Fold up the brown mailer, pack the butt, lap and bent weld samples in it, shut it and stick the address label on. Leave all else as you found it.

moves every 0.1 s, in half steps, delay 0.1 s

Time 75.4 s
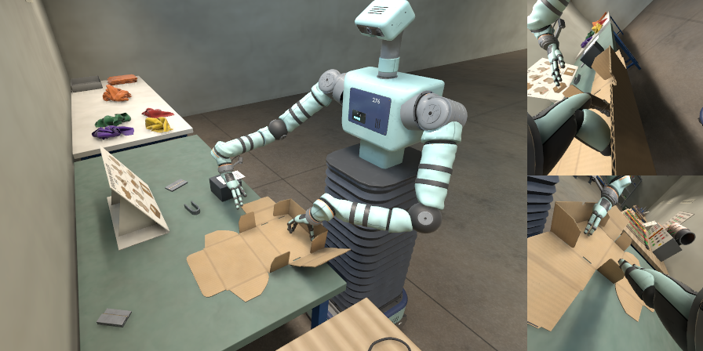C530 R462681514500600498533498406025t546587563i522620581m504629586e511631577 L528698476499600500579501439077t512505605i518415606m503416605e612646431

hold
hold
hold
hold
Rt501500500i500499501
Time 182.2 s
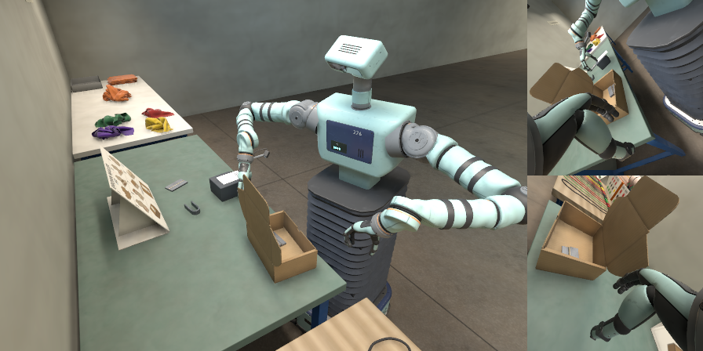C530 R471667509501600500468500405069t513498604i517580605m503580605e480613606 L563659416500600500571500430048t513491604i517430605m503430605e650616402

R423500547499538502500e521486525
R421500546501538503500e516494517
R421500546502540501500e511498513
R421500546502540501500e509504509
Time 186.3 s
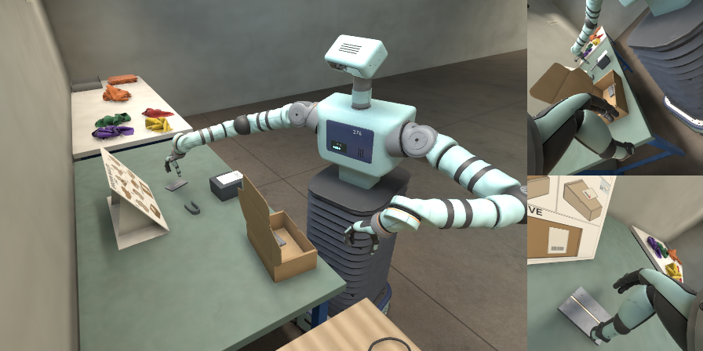C530 R382685578500600500420501559070t513498604i518580605m503580605e471628588 L563659416500600500571500430048t513491604i517430605m503430605e650615402

R501556494
R504544497
R503530499
R504514502
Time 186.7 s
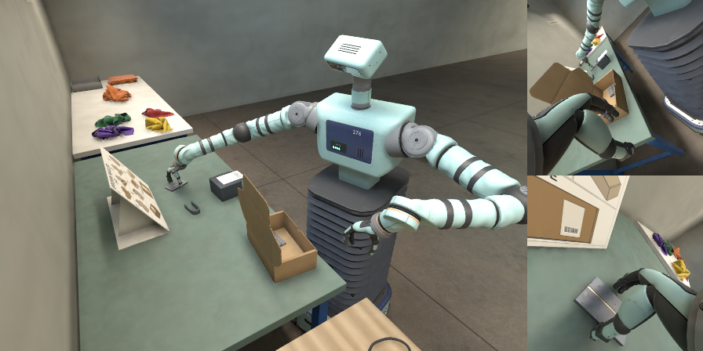C530 R381697577501600500419501559070t513498604i518580605m503580605e471634582 L563659416500600500571500430048t513491604i517430605m503430605e650615402

hold
hold
hold
R502502501
hold
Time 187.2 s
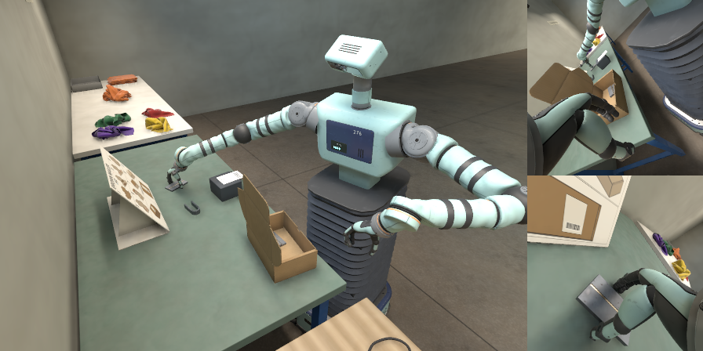C530 R382698577500600500419500559070t513498604i518580605m504580605e471635581 L563659416500600500571500430048t513491604i517430605m503430605e650616402

R502502501
Rm499499501
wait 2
Rt500506500i500495500m500494501
R504500502
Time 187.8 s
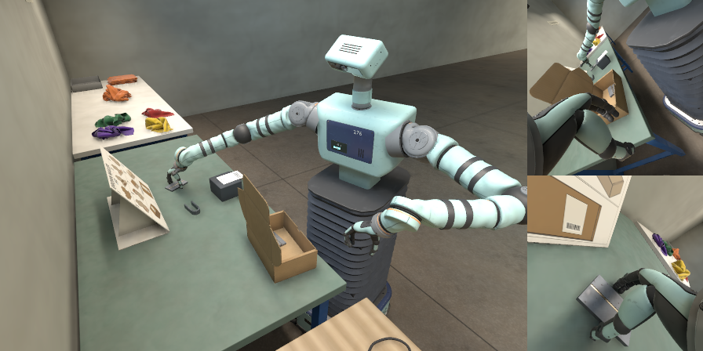C530 R381698577500600501419499559069t513498604i518580605m503580605e471636580 L563659416500600500571500430048t513491604i517430605m503430605e650616402

Ri500495500
Rt500505500i500495500m500495500
Rt500505500i500495500m500495500
Rt500505500i500495500m500495500
Rt500505500i501500500m500495500
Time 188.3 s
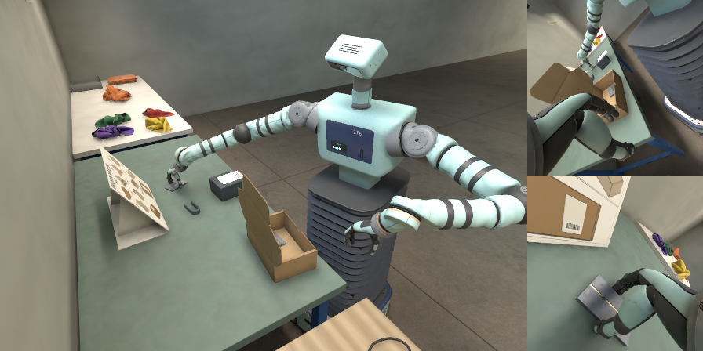C530 R381698577500600500419500559056t513506604i518573605m503576605e471635581 L563659416500600500571500430048t513491604i517430605m503430605e650616402

Rt500505500m500495500
Rt500501500m500495500
Rm500495500
Ri499499500m500500501
Rt500511500i499493500m500497500
Rt501522497i499486499m500493499
Rt502529495i500481498m500490499
hold
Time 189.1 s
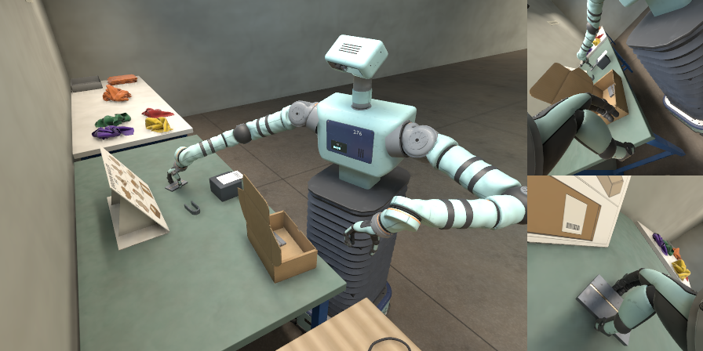C530 R382698577500600500419500559051t513509604i518572605m503572605e471635581 L563659416500600500571500430048t513491604i517430605m503430605e650616402

Rt502529494i500480498m500489499
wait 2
R502500501
R502498501
R502494501
R502490501
R502472501
R504452500
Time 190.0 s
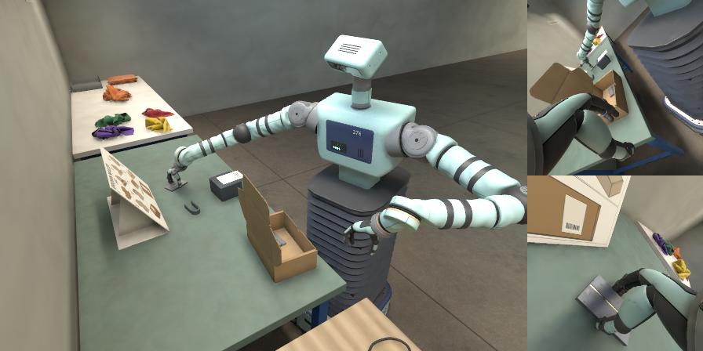C530 R381698577500600500420500559050t513509605i518571605m503572605e471635582 L563659416500600500571500430048t513491604i517430605m503430605e650615402

R509438496500496500500
R514428487500492500500
R522434476500486500500
R530446464500480500500
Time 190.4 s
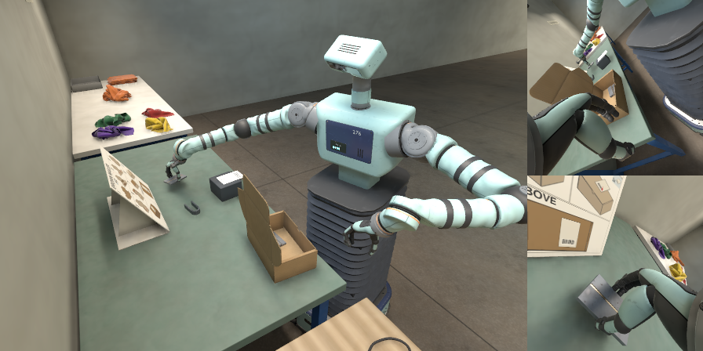C530 R383687576500600500418500557050t513509605i518571606m503572605e472631588 L563659416500600500571500430048t513491604i517430605m503430605e650615402

R539462453500472500500
R545474445500468500500
R551480439498464499500e512480529
R554482438498462499500
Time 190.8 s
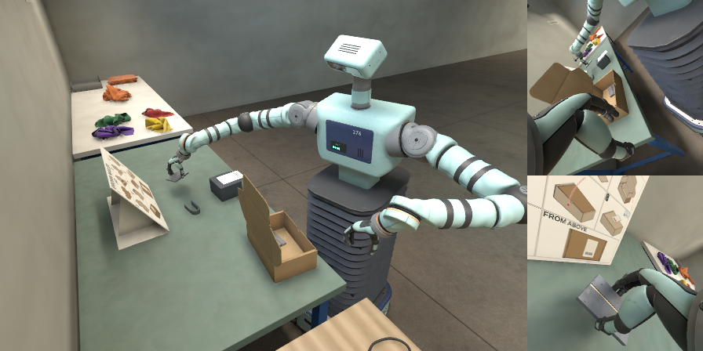C530 R390679565499600500408499540050t513509605i518571606m503572605e475626596 L563659416500600500571500430048t513491604i517430605m503430605e650615402

R554484438499464497500
R552486437499464497500
R553486435498462499500
R553484435500462500500
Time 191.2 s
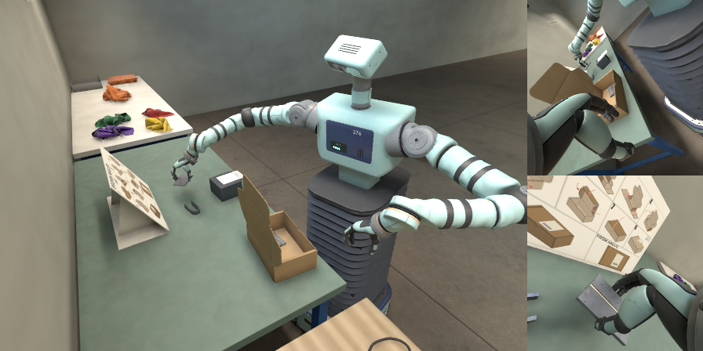C530 R401677552500600500401500513050t513509605i518571606m503572605e478623601 L563659416500600500571500430048t513491604i517430605m503430605e650615402

R552484437500462500500
R552484437498462499500
R553484440498462499500
R554484441498464499500
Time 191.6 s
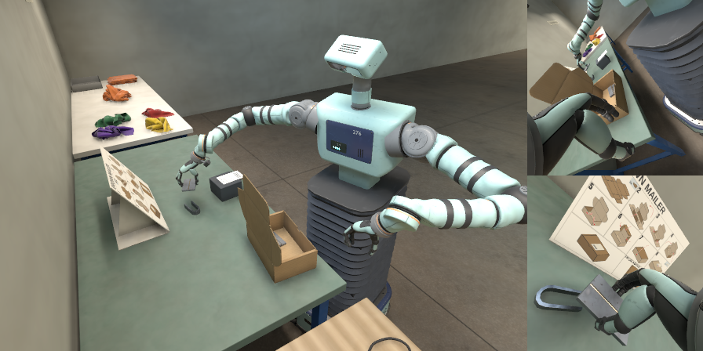C530 R412675537500600501401500484050t513509605i518571606m503572605e478622602 L563659416500600500571500430048t513491604i517430605m503430605e650616402

R558486447498464499500
R562486456498462499500
R567486468500462500500
R570484476500462500500
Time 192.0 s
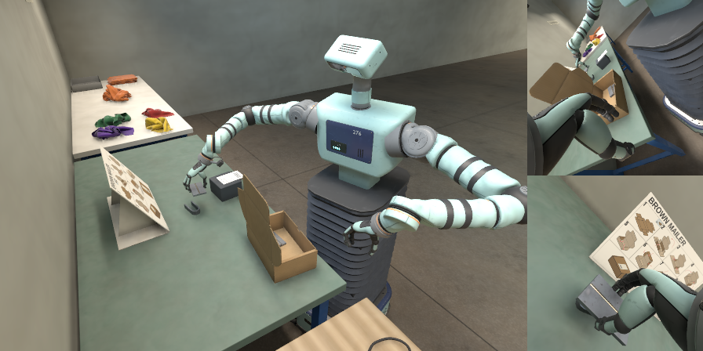C530 R424673526500600500409500458050t513509605i518571606m503572605e478621602 L563659416500600500571500430048t513491604i517430605m503430605e650616402

R573486482498462499500
R575486488498464499500
R576486489500462500500
R576488489501462498500
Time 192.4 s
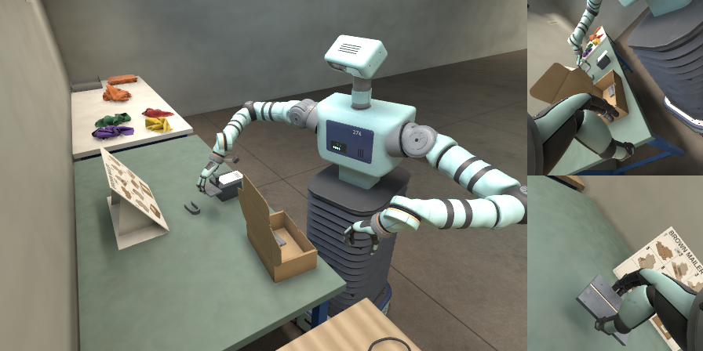C530 R439671521499600500425500434050t513509605i518571606m503572605e481616606 L563659416500600500571500430048t513491604i517430605m503430605e650616402

R576488486499462497500
R576488484498462499500
R575486483498464499500e503494504
R576488481500464500500
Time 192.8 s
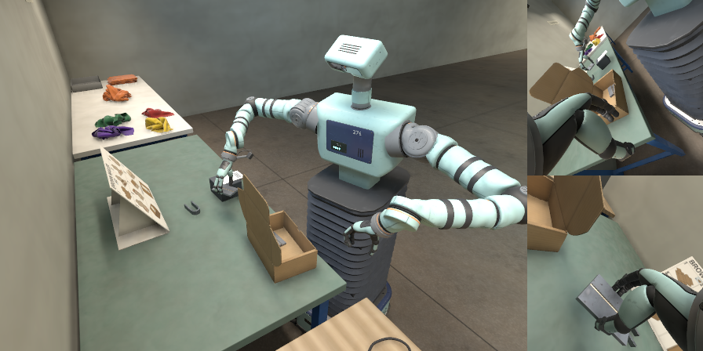C530 R455669518499600500447500415050t513509605i518571606m503572605e483612609 L563659416500600500571500430048t513491604i517430605m503430605e650616402

R578490478500462500500
R577490475499462497500
R575490470499464497500
R571490461500466500500
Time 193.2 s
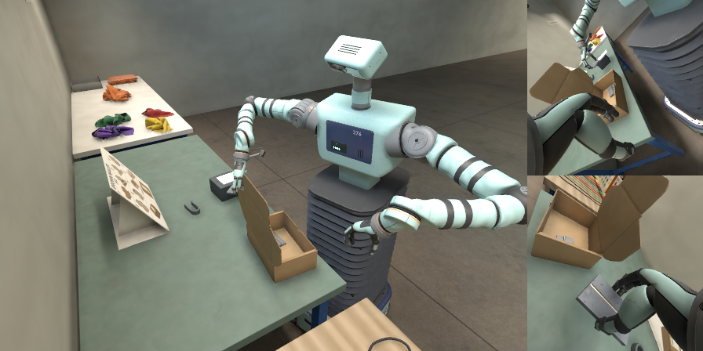C530 R472668513500600500472500404050t513509605i518571606m503572605e481612608 L563659416500600500571500430048t513491604i517430605m503430605e650616402

R565492446500468500500e468558445
R560494430498472499500
R555494418498474499500
R552494412498476499500
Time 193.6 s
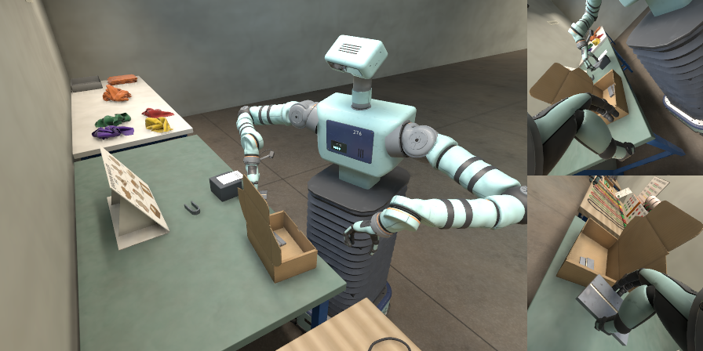C530 R486668501500600500495500400050t513509605i518571606m503572605e475623596 L563659416500600500571500430048t513491604i517430605m503430605e650616402

R552494407498478499500
R552494407498478499500
R549494408498476499500e493544381
R549494408498476499500e503536384
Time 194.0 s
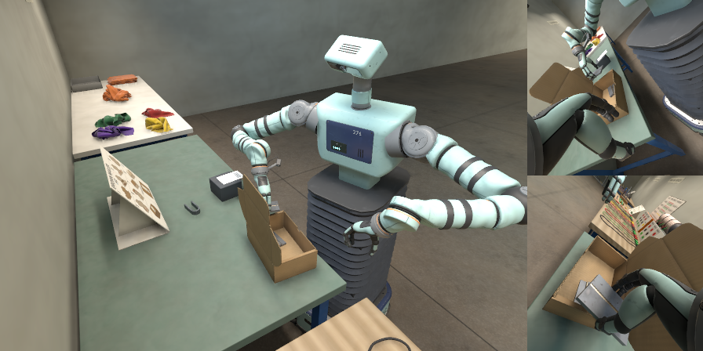C530 R496668480500600500513500401050t513509605i518571606m503572605e468636571 L563659416500600500571500430048t513491604i517430605m503430605e650615402

R549496408498478499500e508526387
R548496410497480501500e515516390
R545496415497480501500e521512400
R540494424498482499500
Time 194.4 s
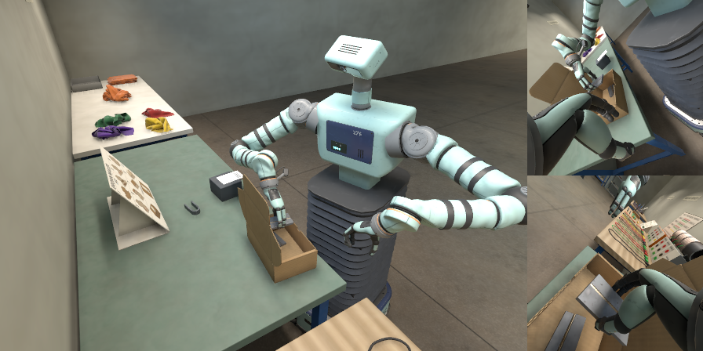C530 R506668459500600501530501405050t513509605i518571606m503572605e469642546 L563659416500600500571500430048t513491604i517430605m503430605e650616402

R528494452498488499500
R513494480
R503494495
R499494502498500499500
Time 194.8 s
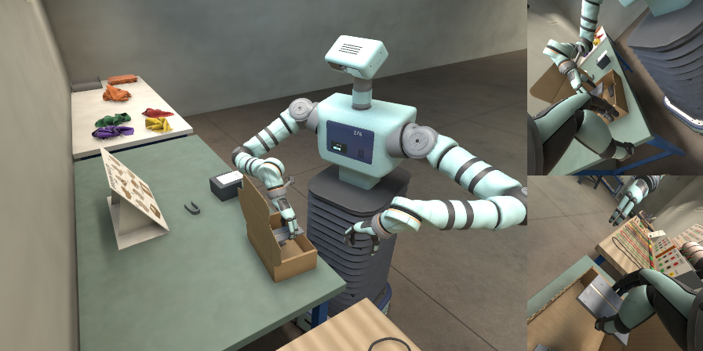C530 R513668447500600501540501408050t513509605i518571606m503572605e473642532 L563659415500600500571500430048t513491604i517430605m503430605e650615402

hold
hold
R499496502
hold
R499516502
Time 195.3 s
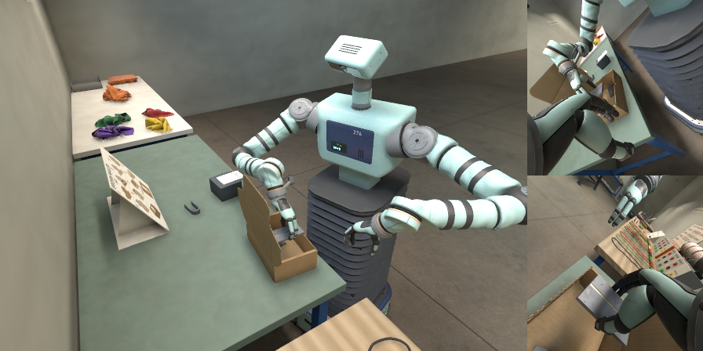C530 R513668447500600500540500408050t513509605i518571606m503572605e473642532 L563659415500600500571500430048t513491604i517430605m503430605e650615402

R496552500
R494574499
R496576500
R497568501
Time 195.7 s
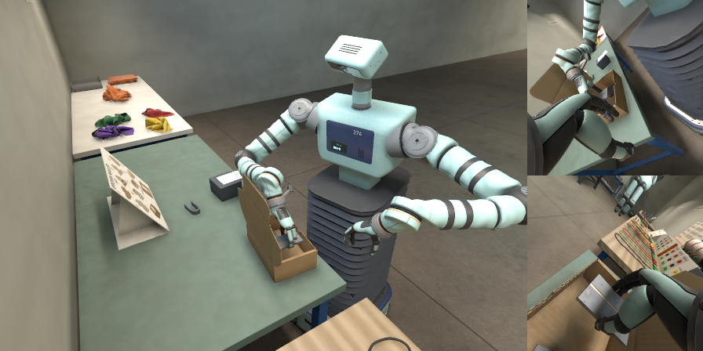C530 R512679447500600500540500408050t513509605i518571606m503572605e476648535 L563659416500600500571500430048t513491604i517430605m503430605e650615402

R499558502
R498550504
R499538502
R501522503
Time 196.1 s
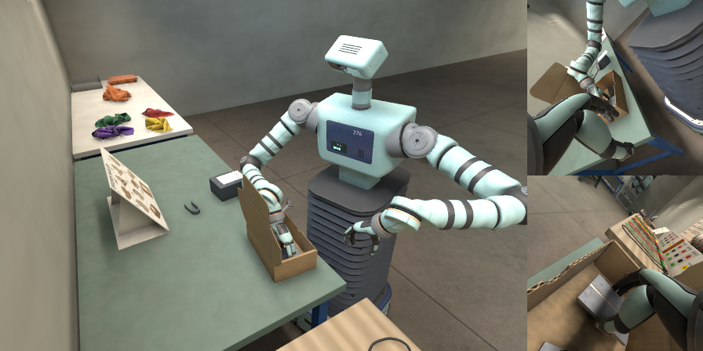C530 R511693446500600500540500408050t513509605i518571606m503572605e480654537 L563659415500600500571500430048t513491604i517430605m503430605e650615402

R501508503
R501500503
hold
hold
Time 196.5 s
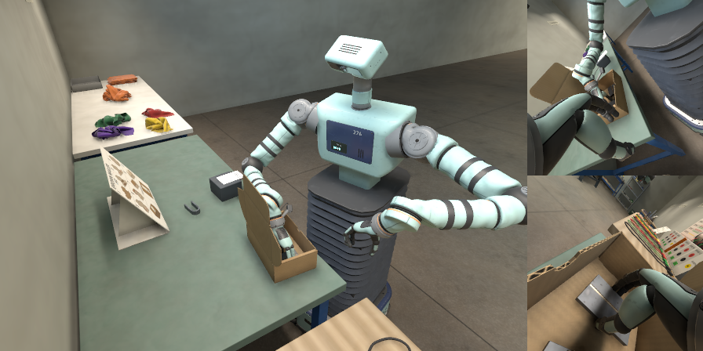C530 R511697446500600500540500408050t513509605i518571606m503572605e481656538 L563659415500600500571500430048t513491604i517430605m503430605e650615402

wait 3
R498496504
hold
R498496504
hold
hold
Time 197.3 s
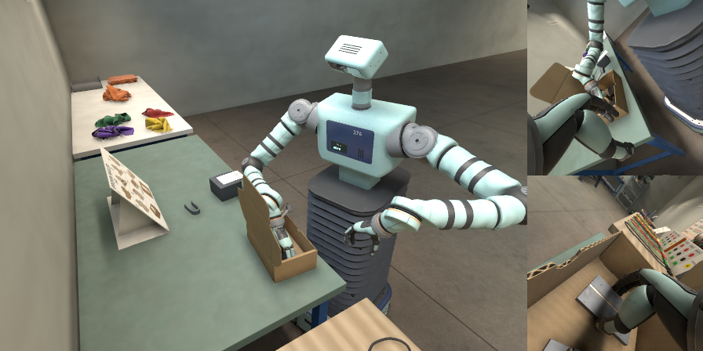C530 R511697446500600500540500408053t513507605i518572606m503572605e481656538 L563659416500600500571500430048t513491604i517430605m503430605e650615402

R501498503t502522496i499485498m500492498
Rt501508500i500495500m500497500
Rt500499500i500501500m500501500
Rt500499500i500501500m500501500
Rt500499500i500502500m500502500
Rt500498500i500502500m500503500
Rt500494499i500506500m500506500
Rt500493500i500506500m500508500
Rt500496500i500503500m500507500
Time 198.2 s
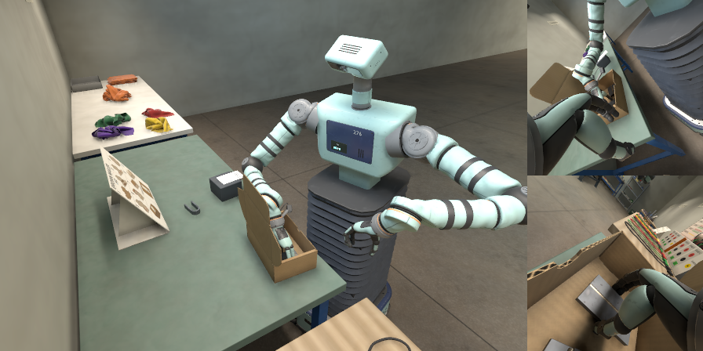C530 R511697447500600500540500408062t512503604i518577606m503577605e481656538 L563659416500600500571500430048t513491604i517430605m503430605e650616402

Ri500499500m500505500
hold
hold
R499492502t500501500m501501500e503504499
R500470504m501500500
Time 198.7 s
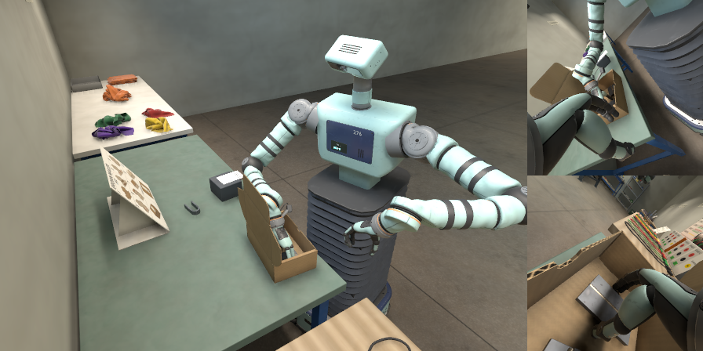C530 R511697447500600500540500408068t512500604i518578606m503583605e481656538 L563659416500600500571500430048t513491604i517430605m503430605e650616402

R502442505m500497500
R502424510m500495500
R501416514
R496418525500502500500
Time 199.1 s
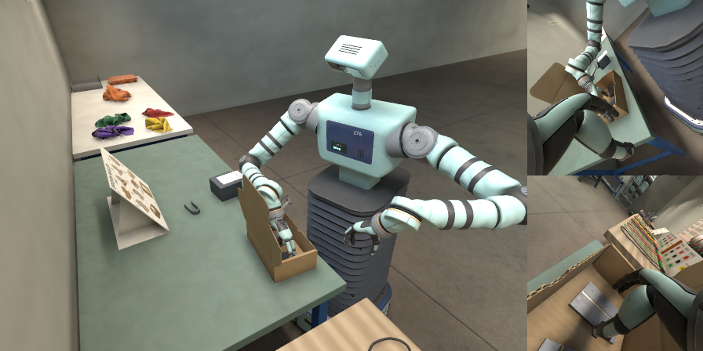C530 R511687447500600500540500408066t512501604i518578606m504580605e478652537 L563659415500600500571500430048t513491604i517430605m503430605e650616402

R490426536500506500500
R478444554501510498500
R467464571501512498500
R460482583501514498500e482484588
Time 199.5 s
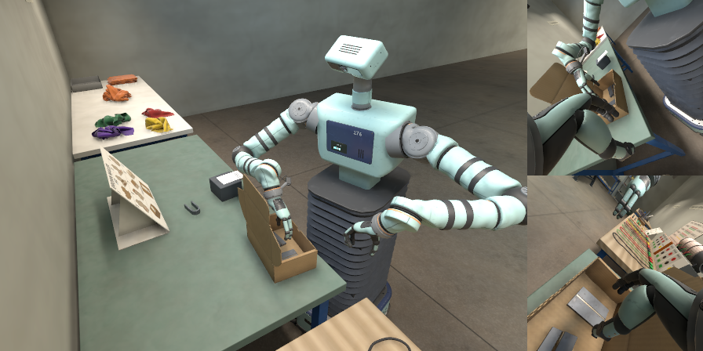C530 R508671455500600499535500406065t512501604i518578606m504578605e471644542 L563659415500600500571500430048t513491604i517430605m503430605e650616402

R454492591501518498500e489486601
R450496594502520501500e494476610
R450498594502518501500e499466613
R452496594501518498500e509458616
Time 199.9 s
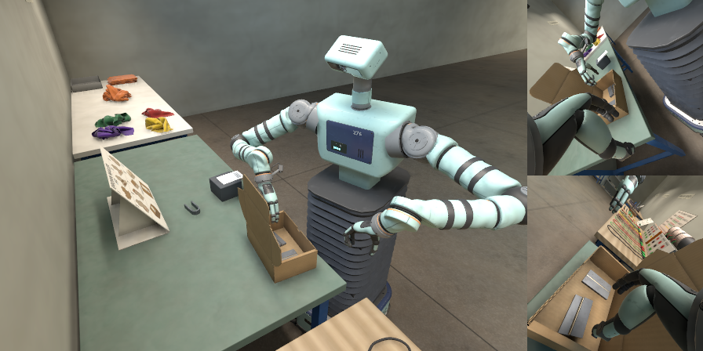C530 R499669474500600499523499403065t512501604i518578606m504578605e468640564 L563659416500600500571500430048t513491604i517430605m503430605e650616402

R452498594503520499500e516450610
R447498592502520501500e524440608
R445498586500520500500
R439500576502522501500
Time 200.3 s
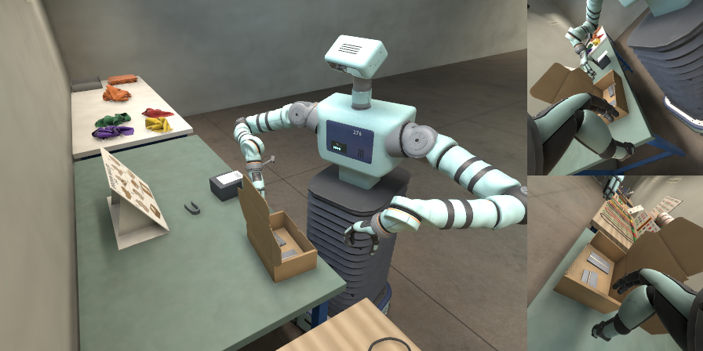C530 R488669494500600499509499400065t512501604i518578606m504578605e472628590 L563659416500600500571500430048t513491604i517430605m503430605e650616402

R429502564502524501500
R419504550500528500500
R411508539502532501500e515472526
R406508532502534501500e510494512
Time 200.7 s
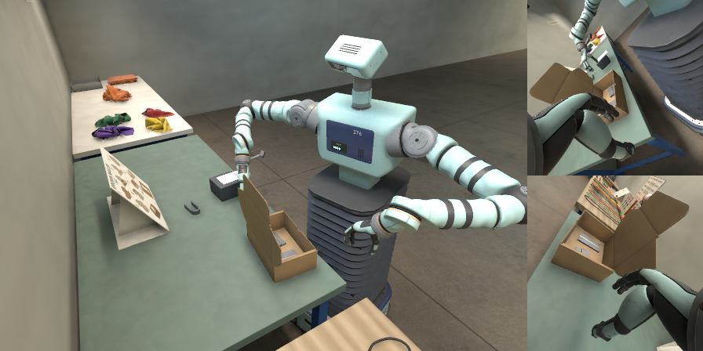C530 R473669509500600499490499401065t512501604i518578606m504578605e479614604 L563659416500600500571500430048t513491604i517430605m503430605e650616402

R402510527502534501500
R403510525502534501500
R405512524499536502500
R407514525499536502500
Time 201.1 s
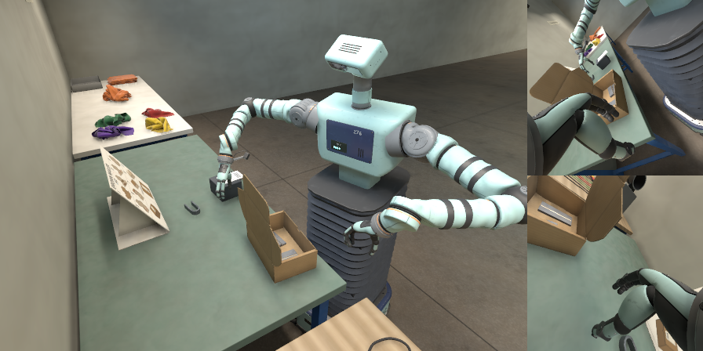C530 R451672515501600500465500406065t512501604i518578606m504578605e480613606 L563659416500600500571500430048t513491604i517430605m503430605e650616402

R407514525501536503500
R410516524501538503500
R412516525502538501500
R415516523502536501500
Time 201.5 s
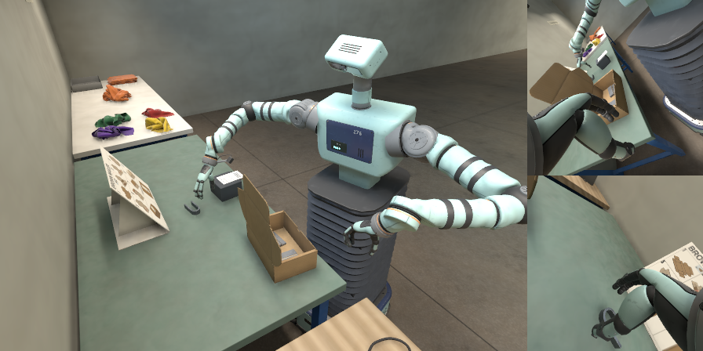C530 R430676521501600499441500420065t512501604i518578606m504578605e478617603 L563659416500600500571500430048t513491604i517430605m503430605e650615402

R423514520501532503500
R452508513501520503500
R481504506501510503500
R495500502
